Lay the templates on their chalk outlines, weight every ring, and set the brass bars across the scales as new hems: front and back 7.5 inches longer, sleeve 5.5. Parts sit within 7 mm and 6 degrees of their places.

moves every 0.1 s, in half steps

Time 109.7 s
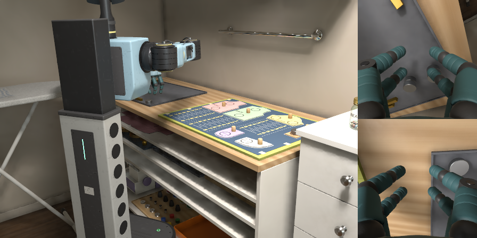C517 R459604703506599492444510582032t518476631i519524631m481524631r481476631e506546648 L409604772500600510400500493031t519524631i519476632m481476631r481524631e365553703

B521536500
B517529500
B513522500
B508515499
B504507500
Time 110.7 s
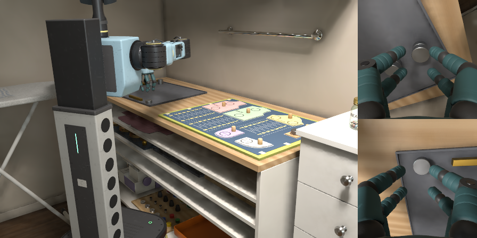C517 R450604716506600492444510582032t518476631i519524631m481524631r481476631e496546662 L400604786500599510400500493031t519524631i519476632m481476631r481524631e356553717

hold
hold
R501530502 L496514508
R499560506t500502500i500499500 L490532517i500502500m500502500r500499500
R498578504t500505499i500493499m500494499r500506499 L489550520t500496499i500507498m500507498r500494498
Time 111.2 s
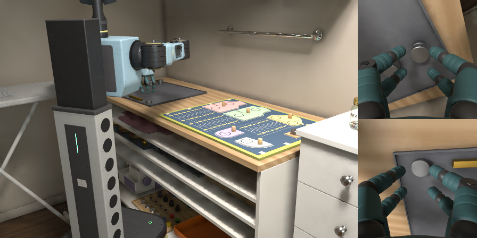C517 R450608717506599492444510582032t518476631i519524631m481524631r481476631e495548662 L399606788500599510400500493031t519524631i519476632m481476631r481524631e357554718

R500572500t500506500i500495500m500496500r500504500 L495554513t500495500i500506500m500505500r500495500
R501552494t500506500i500495500m500496500r500504500 L498546504i500506500m500505500
R503534493t500505500i500496500m500496500r500504500 L501532497t500496501i500504501m500503501r500497501
R502516496t500506500i500495500r500504500 L499516496t500496500i500505500m500504500r500496500
Rt500506500i500495500m500496500r500504500 Lt500495500i500506500m500505500r500500501
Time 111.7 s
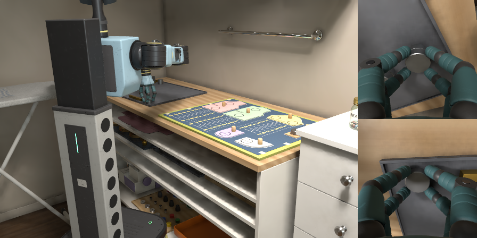C517 R450620717506599492444510582017t518484631i519517631m481519631r481482631e494554662 L398616790500599510400500493017t519518631i519484631m481482631r481518631e360557717

Rt501500500i500495500m500501500r500504500 L501500497t500495500i500501500m500502500r500501500
Rt500506497i500491496m500491497r500509497 Lt500490496i500516493m500515494r500484494
Rt500517491i500475487m500475488r500524488 Lt500481490i500530483m500529484r500469483
Rt500526485i500464476m500462477r500537477 Lt500481490i500531482m500530483r500468483
R501492497t500525485i500464475m500462475r500538474 L501492497i500527484r500470484
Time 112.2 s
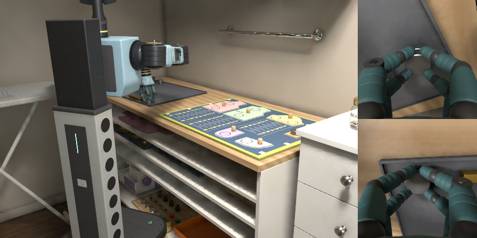C517 R450620717506599492444510582002t520492628i519510629m481516630r481484630e494554662 L398616790500599510400500493004t520511628i519490630m481486630r481516630e360557717

R501482497t499521488m500463476 L499484496m500529484
R501460497t498512493i500470480m500467479r500536478 L499470496i500527483m500530483r500469483
R504442495t498506497i500478487m500474486r500529485 L503456493t499485492i500528482m500530482r500468482
R515428490e520464494 L513446487m500531481r500467481
R534428482t498509495i500474484m500470483r500532482e532462490 L530444472t498483490i500532478m500534478r500464478
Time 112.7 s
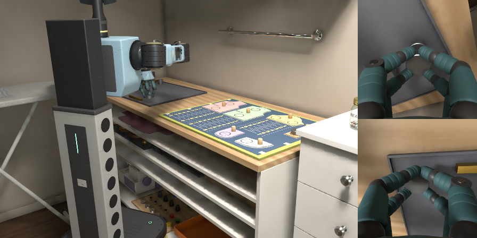C517 R450612717506600492444510582000t521498626i519509629m481515630r481483631e496550662 L398610789500599510400500493001t520508627i519490629m481486630r481516631e359555718

R567448471t498512493i500471481m500467480r500536478e560468474 L558460450t498482489i500534475m500537474r500461474
R600474458t498514491i500468477m500464476r500539474 L585478430t498484491i500534475
R628490446 L607490412t498485492e517506500
R644496441 L622494402t497487493
R648496437 L627496396
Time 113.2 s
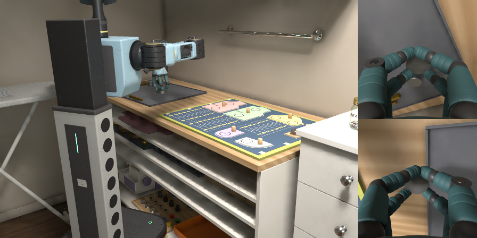C517 R472605708505600492444509582000t521498626i519509629m481514629r481483631e514545651 L416605775499599511400500493000t521503625i519491629m481487630r481517631e360555718

R650498436 L628496393
R650498436 L628496393
R650498436e566496402 L627496396
R642498439e553492408 L619496401
R630498445 L608496409
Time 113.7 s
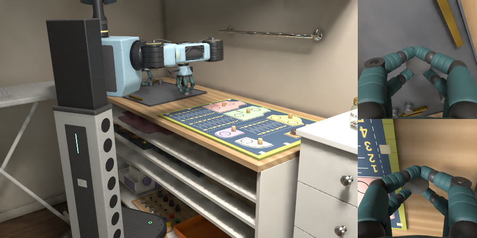C517 R504605695505600492444509582000t521498626i519509629m481514629r481483631e531545629 L444604753499599511400500493000t521503625i519491629m481487630r481517631e375557716

R600498458 L582496429
R567498471 L555496453e550496488
R535498483 L527498476e527492494
hold
hold
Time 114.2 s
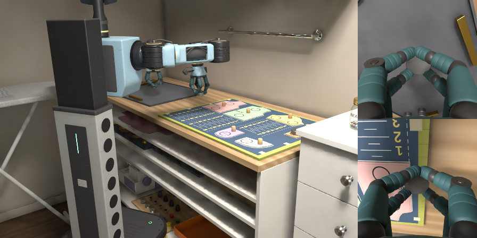C517 R519605689505600492444510582000t521498626i519509629m481514629r481483631e535545619 L457604743499599510400500493000t521503625i519491629m481487630r481517631e384556714

hold
hold
hold
R496498498 L494498499
R494498499
hold
